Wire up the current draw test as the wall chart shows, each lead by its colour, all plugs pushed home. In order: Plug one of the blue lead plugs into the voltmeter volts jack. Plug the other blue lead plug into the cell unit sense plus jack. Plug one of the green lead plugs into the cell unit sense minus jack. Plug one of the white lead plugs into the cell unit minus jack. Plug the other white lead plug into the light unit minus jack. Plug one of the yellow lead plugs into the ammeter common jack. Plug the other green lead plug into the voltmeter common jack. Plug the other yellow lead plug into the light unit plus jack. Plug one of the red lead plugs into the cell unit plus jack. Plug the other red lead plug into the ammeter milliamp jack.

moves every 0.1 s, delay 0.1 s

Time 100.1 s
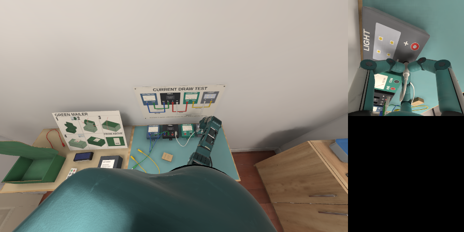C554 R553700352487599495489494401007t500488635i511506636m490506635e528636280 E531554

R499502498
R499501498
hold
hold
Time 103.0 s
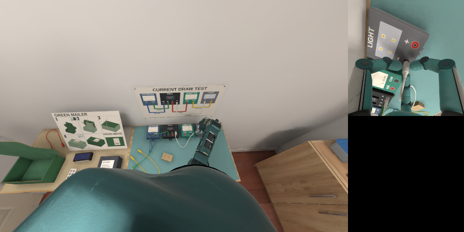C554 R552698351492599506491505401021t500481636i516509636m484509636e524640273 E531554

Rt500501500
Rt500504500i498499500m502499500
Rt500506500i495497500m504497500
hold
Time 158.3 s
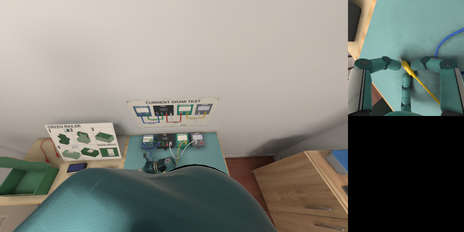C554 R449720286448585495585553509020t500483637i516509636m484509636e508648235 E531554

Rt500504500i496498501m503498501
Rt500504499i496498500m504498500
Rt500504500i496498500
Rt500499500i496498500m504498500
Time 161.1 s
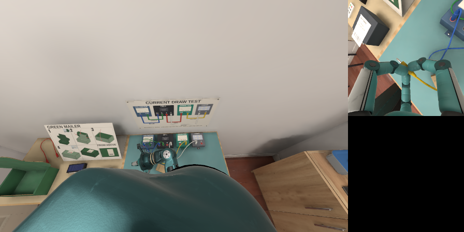C554 R450683292448585505584549524005t500496630i511507637m488507637e510647229 E531554

R513483521529487494500
R512492522529486494500
R512497521529485494500
R513499519529484493500
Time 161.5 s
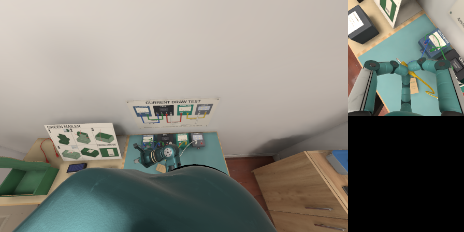C554 R456674302452581533578523558005t500496630i511507637m488507637e509647229 E531554

R515499517528484492500
R518498516528484491500
R522497515527485490500
R525497514527485488500
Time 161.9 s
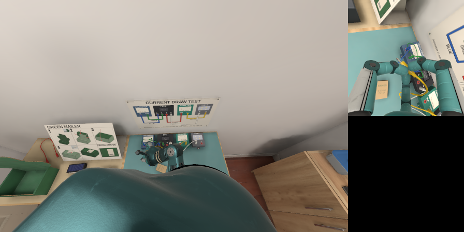C554 R462673309450570551565491575005t500496630i511507637m488507637e508647229 E531554

R529498515527485487500t500500502m514492488
R532499515527484487500
R533501512525483487500
R534503510524482486500
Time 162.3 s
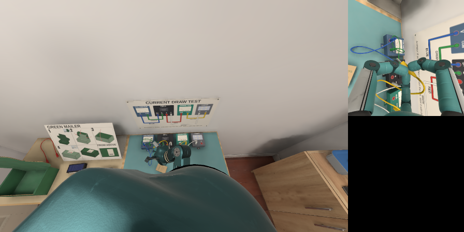C554 R476672316447554565539447575005t500496630i511507637m488507637e505647228 E531554

R535505506523481486500
R535506501522480486500
R535505494521479485500
R536504488521478484500i485493487
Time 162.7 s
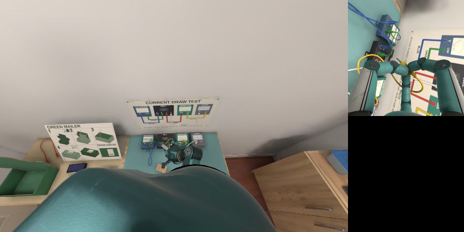C554 R488673317439545566511423563005t500496630i511507637m488507637e503647230 E531554

R536501482520479483500
R536498478519480482500
R537495476517481479500
R540494479515482477500
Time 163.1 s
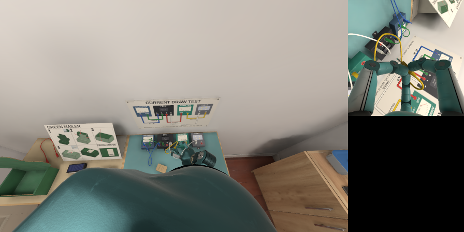C554 R503674310430542558475410536005t500496630i511507637m488507637e500647231 E531554

R549498490510484477500t500499503i485493487m515493488
R559503504504486479500i485493487m515493488
R562507521497489484500i485493487m515493488
R560509535492492490500i485493487m515493488
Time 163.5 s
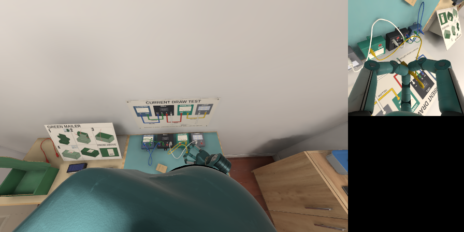C554 R526674306433558547440421512005t500495631i511507637m488507637e510648243 E531554

R553509545490495494500i485493487m515493488
R546510549489497495500i485493487m515493488
R537515548489498496500i485493487m515493488
R529521544490499496500i485493487m515493488
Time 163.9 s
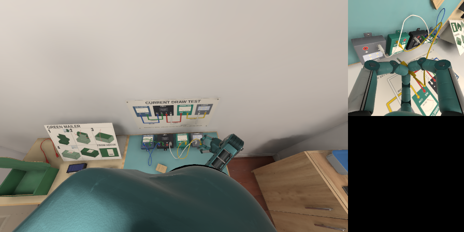C554 R545678321435568534433427517005t500495631i511507637m488507637e526644259 E531554

R518529534492499497500i485493487m515493488
R510535523494500498500i485493487m515493488
R503536511497500498500i484493487m515493488
R499533503498500498500i484493487m515493487
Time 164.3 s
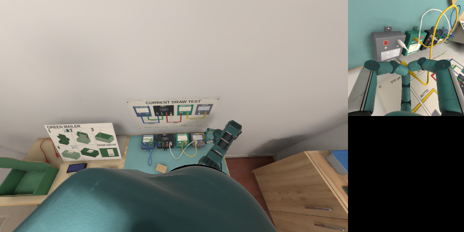C554 R554690335436573523431432524005t500495631i511507637m488507637e536635275 E531554

R497528498i484493486m515493487
R497521498i484493486m515493487
R498512498t500499503i484493486m515493487
R499505499500501500500i484493486m515493487
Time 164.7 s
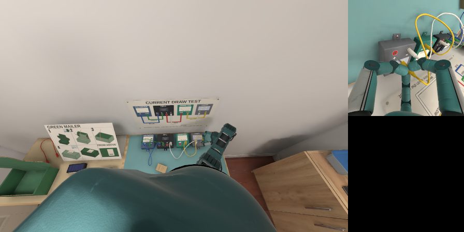C554 R554701335437574522430433525005t500495631i511507638m488507637e537634277 E531554

Ri484493486m515493487
Ri484493486m515493487
Ri484493486m515493487
R500499500i484493486m515493487
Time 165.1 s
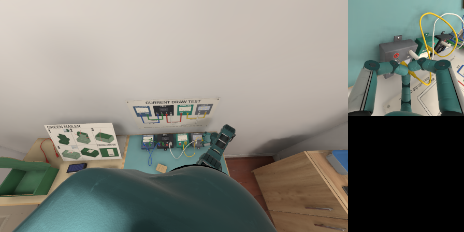C554 R554703335437574522430433526005t500495631i511507638m488507637e537634277 E531554

Ri484493486m515493487
R500501500i484493486m515493487
R500504498501500500500i484493486m515493487
R500506496i484493486m515493487
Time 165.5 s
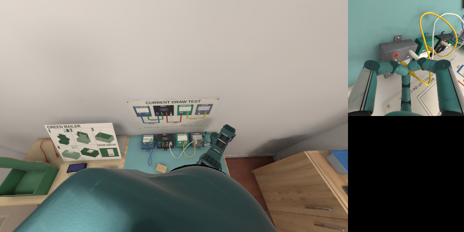C554 R554703335437574522430433526005t500495631i511507638m488507637e537634277 E531554

R498506498501500499500i484493486m515493487
R497505502t500499504i484493486m515493487
R496504505i484493486m515493487
R497504506i484493486m515493487
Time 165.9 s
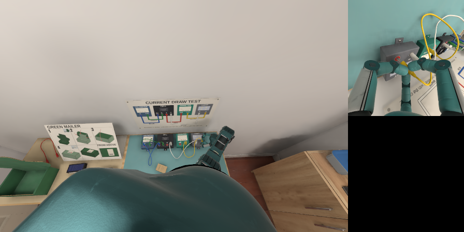C554 R553705335438575523430433525005t500495631i511507638m488507637e536634277 E531554

R498504503i484493486m515493487
R500503501i484493486m515493487
Rt500498504i484493486m515493487
Ri484493486m515493487
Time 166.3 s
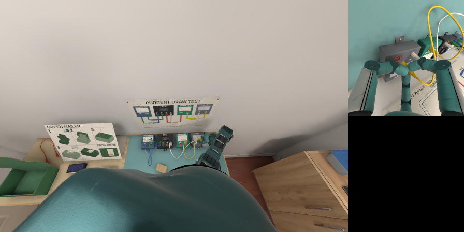C554 R552706336437575523430433525005t500496631i512507638m488507637e536634277 E531554

Ri484493486m515493487
Ri484493486m515493487
Rt500499504i483493485m516492486
R502502498t500500503i480491482m519491483
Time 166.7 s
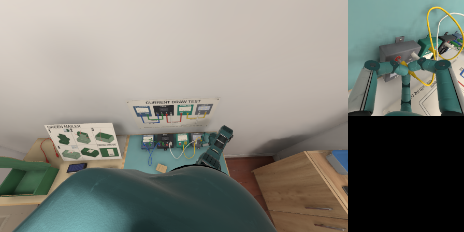C554 R552706336438575523430433525005t500496631i512507638m488507637e536634278 E531554

R504503497t500501502i480491481m519491482
R505504497i480491481m519491482
R505506498i480491481m519491482
R504507498i480491481m519491482
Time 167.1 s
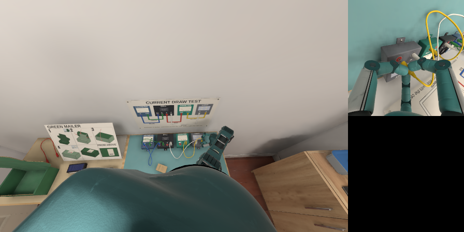C554 R554707336437575523430433525005t500496631i512507637m488507637e537634278 E531554

R502508499i480491481m519491482
R501505499i480491482m519491483
Ri480491482m519491483
Ri480491482m519491483
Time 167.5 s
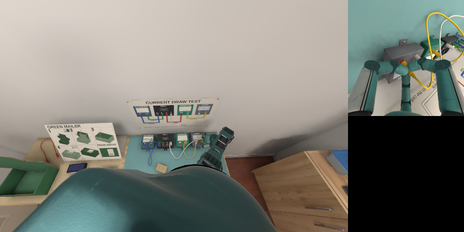C554 R554708335437574523430433525005t500495631i512507637m488507637e538633278 E531554

R500503500i480491481m519491482
Ri480491481m519491482
Ri480491481m519491482
Ri482493485m517492486
R500502500t500500501i492497495m508496495
R500500501t500499500i500500501m500500501
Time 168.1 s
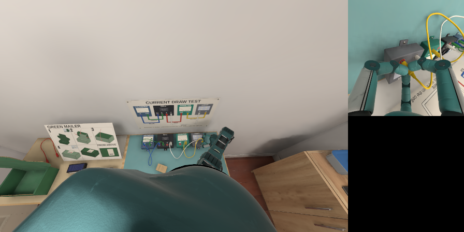C554 R554708335437574523430433525005t500495631i512507638m488507637e538633278 E531554

R499499501496500491500i501501500m499501500
R497498502492500480500t500498500i502501500m498501500
R494498502490500473500t500497500i502501499m497501499
R493498502490500472500t500496505i498499498m501499499
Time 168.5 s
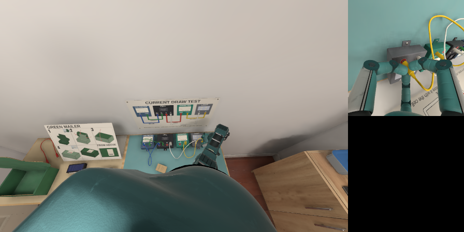C554 R554708335456589516417454530009t500493631i514508638m486508637e529637277 E531554

R495498501493500480500t500496504i496498497m503498498
Rt500505499i486492490m513493491
R499501501t500514490i480489483m519489483
Rt500518485i478487479m522487479
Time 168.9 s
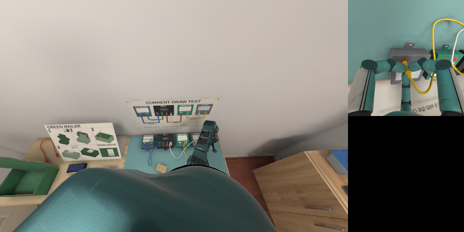C554 R554708335473596510410471532008t500490635i511506636m488507636e525638277 E531554

R498504501i479487480m521487480
R498508501
R498511501t500516486i479487481m521487481
R498514501i479487481m521487481
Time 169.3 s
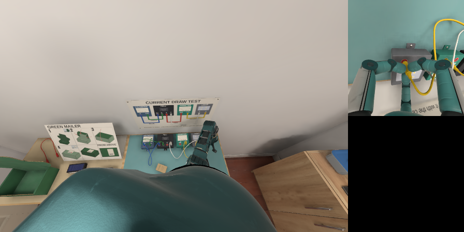C554 R554709336473596510410471532007t500491634i511506636m488507635e525638278 E531554

R497515501
R497515501t500514491i477487478m522487479
R497512501
hold
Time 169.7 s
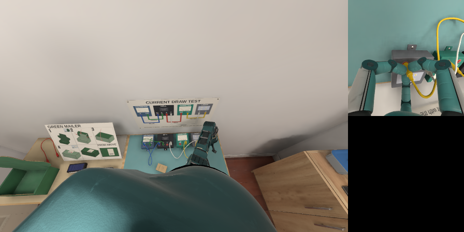C554 R554711336473596510410471532007t500492631i512507636m488507635e525638279 E531554

R497507501
R497503501
R497500501
R497498501
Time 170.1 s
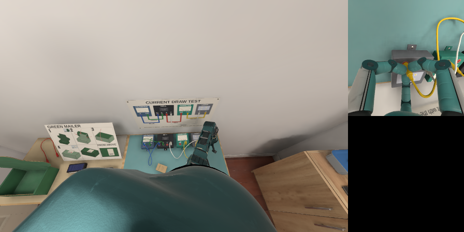C554 R554710336473596510410471532006t500492631i512507636m488507636e525638278 E531554

R497498501
hold
hold
R497502502
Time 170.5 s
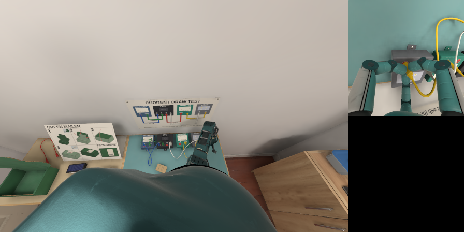C554 R554710335473596510410471532006t500492632i511507637m488507636e524638277 E531554

R497505502
R497508501
R497510501
hold
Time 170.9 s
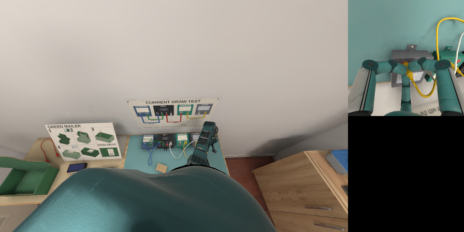C554 R554710336473596511410471532006t500492631i512507636m488507636e525638279 E531554

R497510501
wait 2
R497505501
R497501501
R497500501
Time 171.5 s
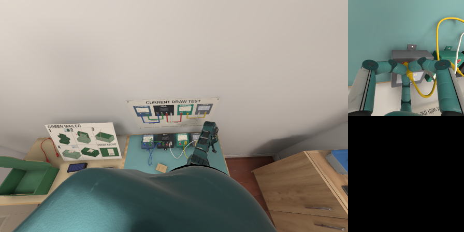C554 R554710336473596511410471532006t500492632i512507637m488507636e525638278 E531554

hold
hold
Rt500510493i482489483m518490484
Rt500503498i493496495m507496495
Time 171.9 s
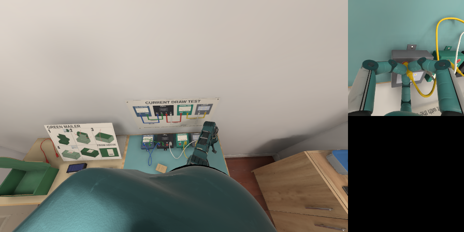C554 R554710335473596510410471532006t500493632i511507637m488507636e525638277 E531554

Rt500499500i500500501m500500501
Rt500498500i501501500m499501500
Rt500498500i502501500m498501500
Rt500497500i502501500m498501500
Ri502501499
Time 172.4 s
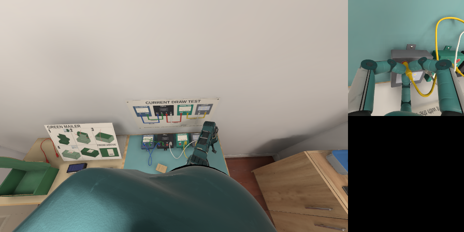C554 R554710335473596510410471532010t500490632i513507637m487508637e525638277 E531554

hold
R499498500t500498500i502501500m498501500
R500485500t500489502i507504500m494504500
R501470501t500480503i511506500m489506500
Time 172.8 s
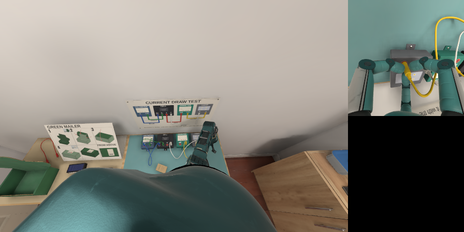C554 R553710335473596510410471532014t500488632i515508637m486508637e525638277 E531554

R505455506501500499500t500480505i513508501m487508501
R509445511503499498500t500488504
R512437516506500498500
R513435517510503500500
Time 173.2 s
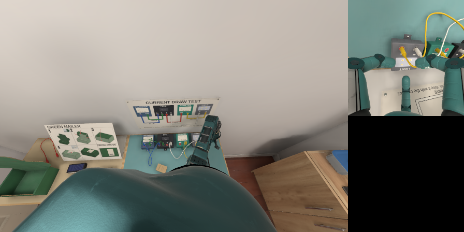C554 R555693338474596512409472531046t500467637i527515637m473515637e525638277 E531554

R512440515515509506500m499501501
R510448513518514512500
R507465510519518517500
R506480509518520520500
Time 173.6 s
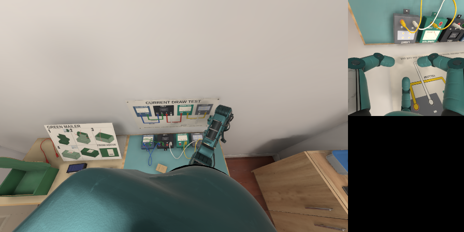C554 R560668344471590534415460535050t500466638i529517638m471517638e530635279 E531554

R505491506516522522500
R504493506515523522500t500503498i497499499m502499498
R502493505514523522500t500505498i496497499m507496498
R501491504512523522500m509495498
